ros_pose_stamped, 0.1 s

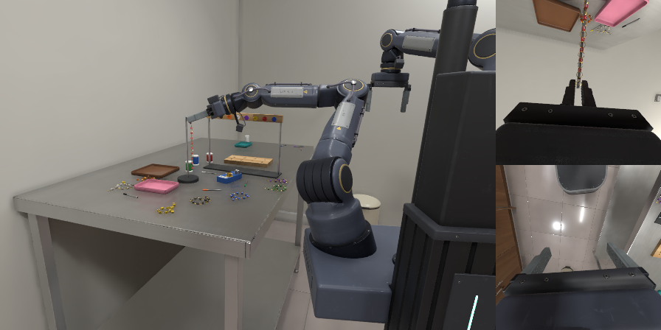R 441 -61 266, 0 0 -100, 0 100 0, 110. L 336 612 222, -7 93 -36, -100 -7 -1, 11. Base. Camera -647 334 324, 96 8 -25, 9 -100 2
right_pose: {position: {x: 0.4413, y: -0.0611, z: 0.2656}, orientation: {x: 0.000, y: -1.000, z: 0.000, w: 0.001}}
right_gripper: {position: 0.1100}
left_pose: {position: {x: 0.3365, y: 0.6120, z: 0.2218}, orientation: {x: -0.604, y: 0.560, z: 0.414, w: 0.388}}
left_gripper: {position: 0.0113}
base: {forward: 0.0000, left: 0.0000, turn_left: 0.000}

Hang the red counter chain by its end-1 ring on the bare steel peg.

right_pose: {position: {x: 0.4414, y: -0.0612, z: 0.2655}, orientation: {x: 0.000, y: -1.000, z: 0.001, w: 0.001}}
left_gripper: {position: 0.0098}
base: {forward: 0.0002, left: 0.0000, turn_left: 0.000}
